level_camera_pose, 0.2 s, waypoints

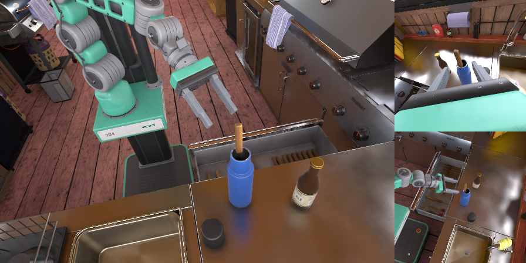R 7 385 422, 47 55 -69, -82 -2 -57, 66. Camera 1523, -9 71 69, 99 13 0
R502596355547555431418498443066

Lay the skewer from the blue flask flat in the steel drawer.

R503598353547555431418498443046
